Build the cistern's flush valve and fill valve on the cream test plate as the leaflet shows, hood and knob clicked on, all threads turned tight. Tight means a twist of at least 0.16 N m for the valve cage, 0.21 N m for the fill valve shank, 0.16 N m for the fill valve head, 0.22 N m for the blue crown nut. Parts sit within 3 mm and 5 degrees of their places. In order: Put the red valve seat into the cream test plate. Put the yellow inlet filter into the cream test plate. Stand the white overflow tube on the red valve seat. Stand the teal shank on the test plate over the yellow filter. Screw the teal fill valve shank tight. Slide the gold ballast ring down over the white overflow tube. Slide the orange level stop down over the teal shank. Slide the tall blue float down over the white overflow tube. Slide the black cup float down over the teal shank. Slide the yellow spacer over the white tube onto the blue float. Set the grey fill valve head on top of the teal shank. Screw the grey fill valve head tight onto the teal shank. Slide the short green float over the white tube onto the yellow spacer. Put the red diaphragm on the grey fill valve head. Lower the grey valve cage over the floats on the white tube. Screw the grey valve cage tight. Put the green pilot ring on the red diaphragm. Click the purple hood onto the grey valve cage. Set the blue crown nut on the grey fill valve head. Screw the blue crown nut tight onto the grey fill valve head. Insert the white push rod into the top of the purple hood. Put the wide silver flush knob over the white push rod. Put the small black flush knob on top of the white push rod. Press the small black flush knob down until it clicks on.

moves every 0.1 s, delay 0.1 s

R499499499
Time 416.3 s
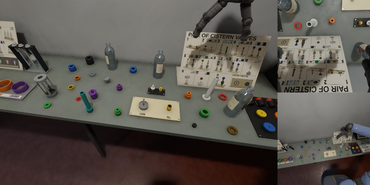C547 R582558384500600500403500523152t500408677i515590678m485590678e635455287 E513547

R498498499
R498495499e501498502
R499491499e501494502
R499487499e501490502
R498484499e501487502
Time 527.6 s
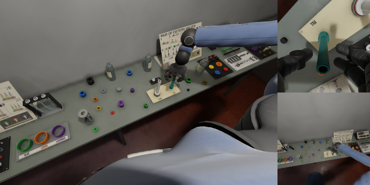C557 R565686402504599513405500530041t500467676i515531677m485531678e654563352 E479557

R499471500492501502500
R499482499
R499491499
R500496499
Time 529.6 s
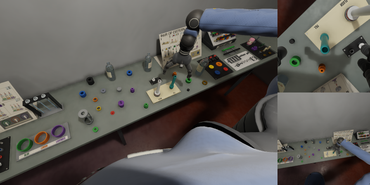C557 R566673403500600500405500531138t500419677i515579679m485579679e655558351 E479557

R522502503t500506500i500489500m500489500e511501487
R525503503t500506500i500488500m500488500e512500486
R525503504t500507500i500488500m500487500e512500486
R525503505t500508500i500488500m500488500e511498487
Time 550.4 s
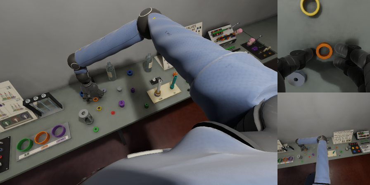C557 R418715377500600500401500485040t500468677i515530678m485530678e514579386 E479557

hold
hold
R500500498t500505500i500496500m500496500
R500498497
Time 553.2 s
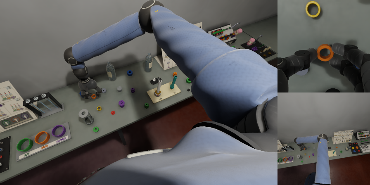C557 R418705376500600500401500485025t500476677i515524678m485522677e516572388 E479557

R513495501t500505498
R524492503500501500500e523492507
R534490506i500495498e532490509
R543487508499501500500e542489510
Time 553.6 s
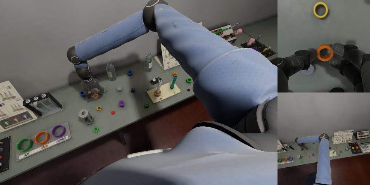C557 R424703378500600500401500486024t500476676i515524678m485522677e521570390 E479557

R549486508499501500500e548490509
R551484509499502500500e550489507
R552484509e550489505
R551485509500501499500e549489503
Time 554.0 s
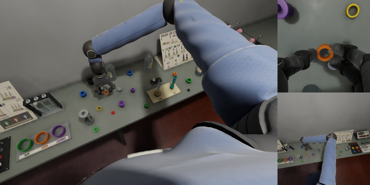C557 R445698382499600500401499488024t500476676i515524678m485522677e542565394 E479557

R551486509500501499500e551488501
R551484510499502499500e551486499
R551484509e553489496
R551484509500501499500e552488494
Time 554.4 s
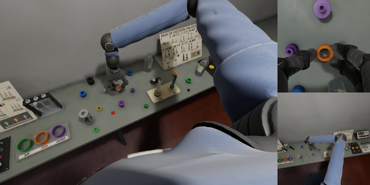C557 R467691387499600500401499490024t500476676i515524678m485522677e565558395 E479557

R551484510500501500500e553488491
R551485509499502500500e551489489
R550485510e550487487
R551486509500501499500
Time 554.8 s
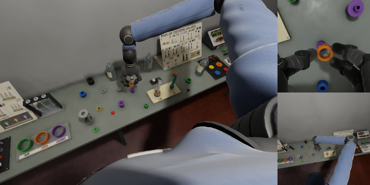C557 R490685392499600499400499492024t500476676i515524678m485522677e588553391 E479557

R550484509500502499500
R550484509
R551484510e549490478
R552485509499501500500e546489476
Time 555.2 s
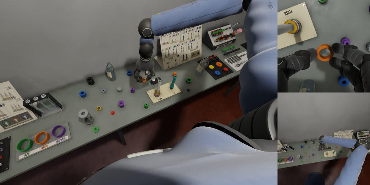C557 R513679396499600499400499494024t500476676i515524678m485522677e611549384 E479557

R550485509499502500500
R550486509500502499500
R552487509500502499500
R552486510
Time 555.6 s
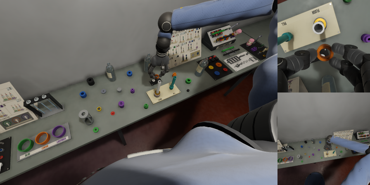C557 R535674401499600498400498496024t500476676i515524678m485522677e631546373 E479557

R550488510500501499500e535497472
R545489508500501499500e531496474
R538491506500501499500e524500478
R527493505500501499500e518499484
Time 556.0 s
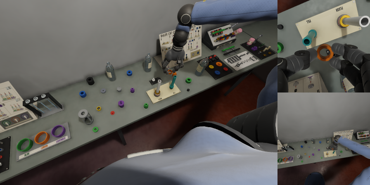C557 R557668406498600498400498498024t500476676i515524678m485522677e647543360 E479557

R516496502
R507496502
hold
hold
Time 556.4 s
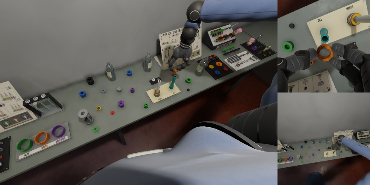C557 R566666408499600498400499499024t500476676i515524678m485522677e652543355 E479557

hold
R499500496t500507498i500494498m500496499
R499503494t500508498
R499508492501500499500
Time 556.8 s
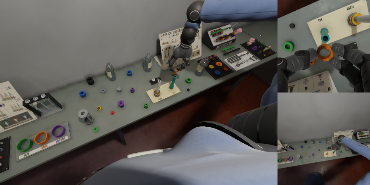C557 R566667408499600498400499499024t500476676i515524678m485522677e652543355 E479557

R499511491
R499512490501501499500m500495499
R499511490
R499508493
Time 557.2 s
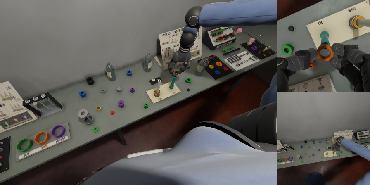C557 R566672404500600499400500499024t500477676i515524678m485522678e652545355 E479557

R499504496
hold
hold
hold
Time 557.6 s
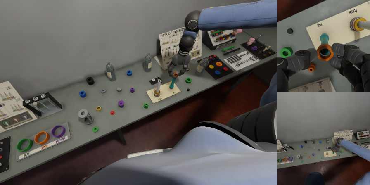C557 R566674403501600499400501499024t500477677i515524678m485521678e652546355 E479557

R500499498501500499500
R500500498
R499503499501500500500
R499507500
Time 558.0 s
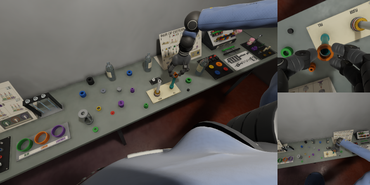C557 R566675403501600500400501499024t500477677i515524678m485521678e651546355 E479557

R500513499
R500520498e497506503
R499528498e494507506
R499531499
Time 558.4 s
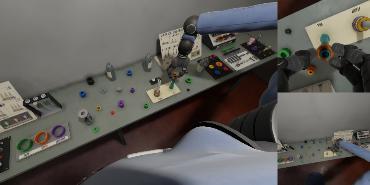C557 R566681403501600500400501499024t500477677i515524678m485521678e650548357 E479557

R499533499
R500532498501500500500
R500528498
R500524498
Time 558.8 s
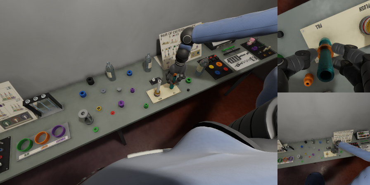C557 R566696403501600500400501499024t500477677i515524678m485521678e647554360 E479557

R500514499
R500506499
hold
hold
